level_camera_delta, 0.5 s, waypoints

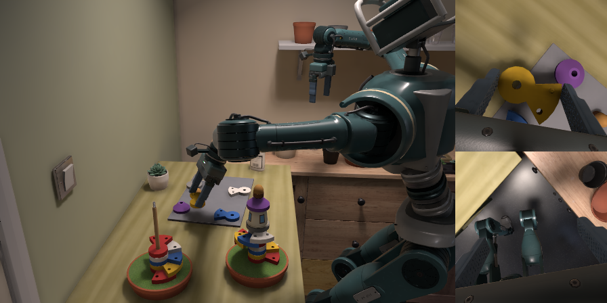R 328 352 1380, 0 100 0, 59 0 81, 110. L -97 560 1022, -45 89 -13, -28 -1 96, 76. Base. Camera 649, 0 38 93, 100 1 0

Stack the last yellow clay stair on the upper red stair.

R500500500 L456380347499437500491 B500500500
